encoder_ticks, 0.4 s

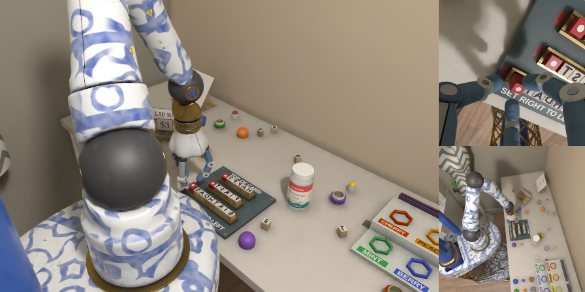R joints -45 35 -34 135 57 23 74, 374 84 786, 2 2 -100, -38 -93 -2, 27, tips 0 -21 146, 19 11 147, -19 11 146. Torso joints 507. Base. Camera -235 -273 1361, 75 34 -56, 42 -91 0
1536,2450,1664,3585,2700,2311,2890,27,0,-21,146,19,11,147,-19,11,146,507,0,0,2048

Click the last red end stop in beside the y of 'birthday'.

1499,2454,1626,3577,2654,2333,2931,27,0,-21,147,19,12,147,-19,11,146,507,0,0,2048
